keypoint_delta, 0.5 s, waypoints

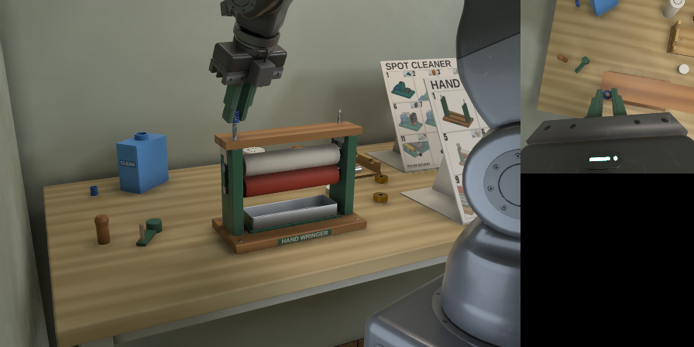R -42 172 835, -25 91 33, 78 0 62, 15. Base. Camera 1230, 0 32 95, 100 0 0

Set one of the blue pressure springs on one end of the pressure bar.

R500506500512500509488500491 B500500500
